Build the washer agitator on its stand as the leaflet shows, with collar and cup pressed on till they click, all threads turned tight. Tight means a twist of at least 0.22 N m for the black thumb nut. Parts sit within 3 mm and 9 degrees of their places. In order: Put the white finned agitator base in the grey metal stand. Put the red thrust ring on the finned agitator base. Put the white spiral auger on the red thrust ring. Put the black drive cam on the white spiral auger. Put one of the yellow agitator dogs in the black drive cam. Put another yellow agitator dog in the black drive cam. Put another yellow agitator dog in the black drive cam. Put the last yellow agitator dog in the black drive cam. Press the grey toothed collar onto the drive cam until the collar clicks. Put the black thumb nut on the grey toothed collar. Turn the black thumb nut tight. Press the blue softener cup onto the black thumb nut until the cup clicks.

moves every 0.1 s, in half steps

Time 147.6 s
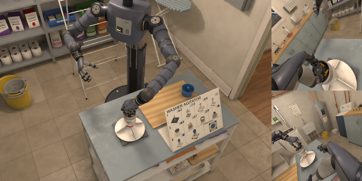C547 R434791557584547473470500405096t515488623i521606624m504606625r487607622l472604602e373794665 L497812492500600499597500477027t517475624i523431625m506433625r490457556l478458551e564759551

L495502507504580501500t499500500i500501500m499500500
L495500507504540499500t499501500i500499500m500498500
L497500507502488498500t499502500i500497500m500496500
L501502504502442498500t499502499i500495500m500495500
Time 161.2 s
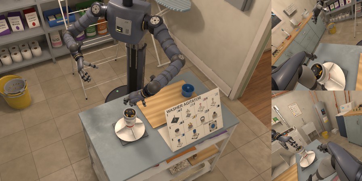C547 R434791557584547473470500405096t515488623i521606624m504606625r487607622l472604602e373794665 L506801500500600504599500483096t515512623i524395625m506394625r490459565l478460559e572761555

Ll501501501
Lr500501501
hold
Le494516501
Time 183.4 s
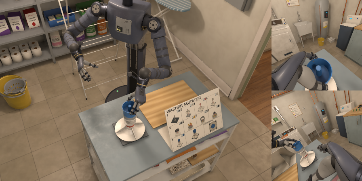C547 R434791558584547473470499405096t515488623i521606624m504606625r487607622l472604602e373794665 L498801494450586486477502597087t520502625i526399625m507401625r490457555l478458551e559804577

L498542498
L497532496
L495522497
L496516499
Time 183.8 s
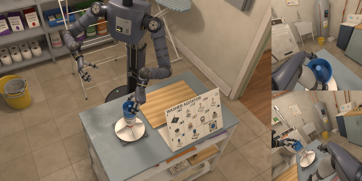C547 R434791558584547473470500405096t515488623i521606624m504606625r487607622l472604602e373794665 L498800494451586487477501597087t520502625i526399625m507401625r490457555l478458551e559804576

L498510498
L498510498
hold
L498510500t500455495
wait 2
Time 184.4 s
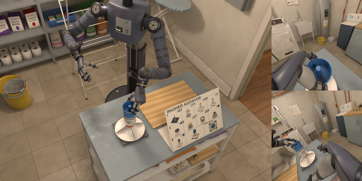C547 R434791557584547473470500405096t515488623i521606624m504606625r487607622l472604602e373794665 L498800493451587488477501597087t519502625i525399625m506401625r490457555l478458551e559804576

L498500500
L498492500
L498492498
L500492500
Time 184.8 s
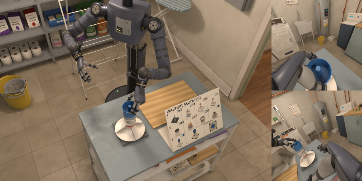C547 R434791557584547473470500405096t515488623i521606624m504606625r487607622l472604602e373794665 L498800493452587489477500597087t517502625i525399625m506401625r490457555l478458551e558803575

hold
Lt504455496
L500496502t503466499i498519503m500517500
L500498502t501488501i499506501m500506500
L500500502t500501500i500499500m500499500
L500502502t500502500i500498500m500498500
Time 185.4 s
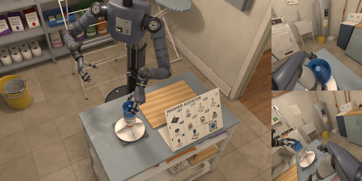C547 R434791557584547473470500405096t515488623i521606624m504606625r487607622l472604602e373794665 L498800493452587488477500597091t517504624i525397625m505399625r490457555l478458551e558803575

L502498502t500503500i500498500m500497500
L504480501t500502500i500497499m500496500
L509460502t500507499m501495500r500501504l501501504
L520436510t499506499i499498500m501497500l500501503
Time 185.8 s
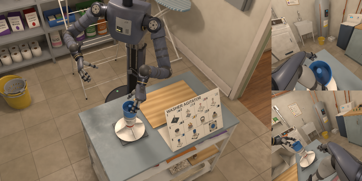C547 R434791557584547473470500405096t515488623i521606624m504606625r487607622l472604602e373794665 L499795494452587488477500597096t516508624i525394624m505395625r490458556l478459551e558802574

L533420524r500502507l501502506
L551430551r500501503l500501503
L567450572r500500502
L568466576r500500502l500500502
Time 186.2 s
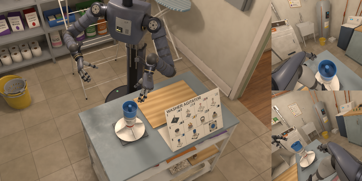C547 R434791557584547473470500405096t515488623i521606624m504606625r487607622l472604602e373794665 L511780505452587488476501597096t516512623i524394624m506394625r490459562l478460556e565799573

L559474570
L543484551r500500502e539498523
L527490531r500500502l501500502e540490517
L513496516e526490507
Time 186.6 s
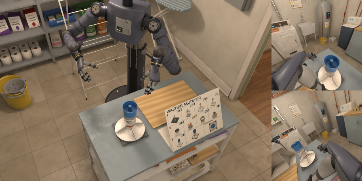C547 R434791557584547473470500405096t515488623i521606624m504606625r487607622l472604602e373794665 L519776515452587488477500597096t516512623i524394624m506394625r490459565l478461559e574798578

Le511496502
L500500500r500501501
hold
hold
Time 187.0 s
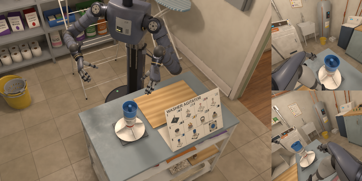C547 R434791557584547473470500405096t515488623i521606624m504606625r487607622l472604602e373794665 L519776515452587489477500597096t516512623i524394624m506394625r490460566l479461560e576798578

hold
hold
hold
hold
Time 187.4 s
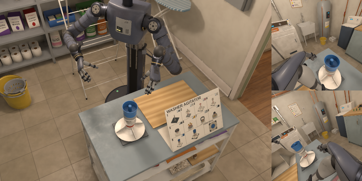C547 R434791557584547473470500405096t515488623i521606624m504606625r487607622l472604602e373794665 L519776515452587489477500597096t516512623i524394624m506394625r490460566l479461560e576798578

hold
hold
hold
hold
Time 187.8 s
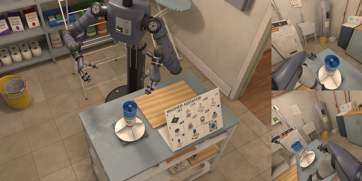C547 R434791557584547473470500405096t515488623i521606624m504606625r487607622l472604602e373794665 L519776515452587489477500597096t516512623i524394624m506394625r490460566l479461560e576798578

done
